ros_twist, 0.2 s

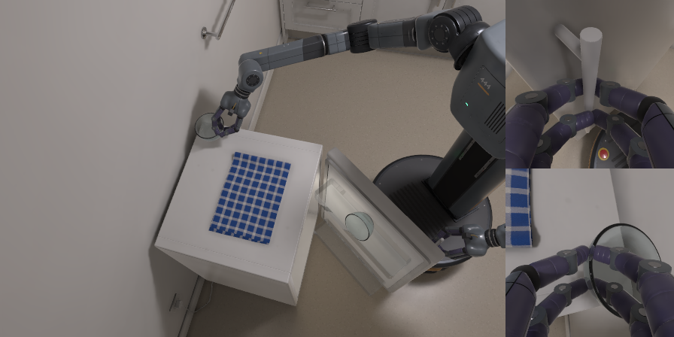R 748 -557 411, 65 7 -76, 56 -72 41, 0, tips 22 -8 175, 22 11 176, -22 7 175, -22 -11 175. L 270 195 209, 65 -40 -65, -53 -85 0, 0, tips 22 5 175, 22 -4 175, -22 -2 172, -22 10 177. Camera 854 271 1741, -9 -42 -90, -87 47 -13

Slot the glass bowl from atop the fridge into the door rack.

right_twist: {linear: {x: -0.081, y: 0.041, z: 0.110}, angular: {x: 0.00, y: 0.00, z: 0.00}}
right_gripper: {position: 0.000}
right_thumb: {thumb_x: 0.001, thumb_y: 0.018, thumb_z: -0.011}
right_index: {index_x: 0.000, index_y: -0.023, index_z: -0.020}
right_middle: {middle_x: 0.000, middle_y: -0.030, middle_z: -0.021}
right_ring: {ring_x: 0.000, ring_y: 0.019, ring_z: -0.014}
left_twist: {linear: {x: 0.000, y: 0.000, z: 0.000}, angular: {x: 0.00, y: 0.00, z: 0.00}}
left_gripper: {position: 0.000}
left_thumb: {thumb_x: 0.000, thumb_y: 0.000, thumb_z: 0.000}
left_index: {index_x: 0.000, index_y: 0.000, index_z: 0.000}
left_middle: {middle_x: 0.000, middle_y: 0.000, middle_z: 0.000}
left_ring: {ring_x: 0.000, ring_y: 0.000, ring_z: 0.000}
